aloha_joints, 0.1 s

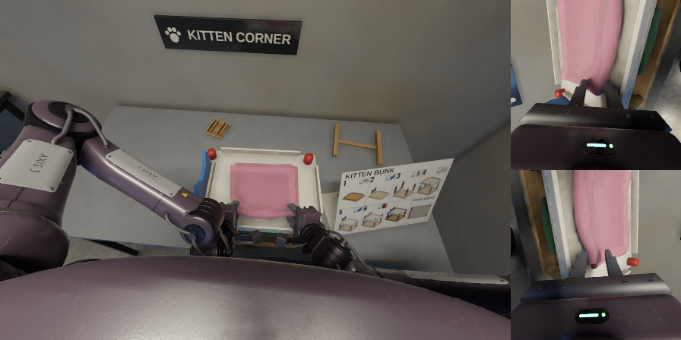R joints 32 57 -105 131 43 -49 -37, 348 -80 279, 67 30 -68, 70 2 71, 33. L joints 76 30 -129 131 -46 -83 80, 341 89 278, 71 -8 -70, -70 -2 -71, 34. Torso joints 944. Base. Camera 123 6 880, 52 5 -85, 10 -100 0
[1.327, 0.524, -2.246, 2.278, -0.797, -1.453, 1.396, 0.31, 0.551, 0.994, -1.826, 2.289, 0.757, -0.855, -0.643, 0.30, 0.944, 0.000, 0.000, 0.000]

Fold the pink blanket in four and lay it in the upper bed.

[1.314, 0.557, -2.220, 2.308, -0.801, -1.465, 1.374, 0.33, 0.549, 1.007, -1.827, 2.317, 0.771, -0.864, -0.662, 0.34, 0.944, 0.000, 0.000, 0.000]
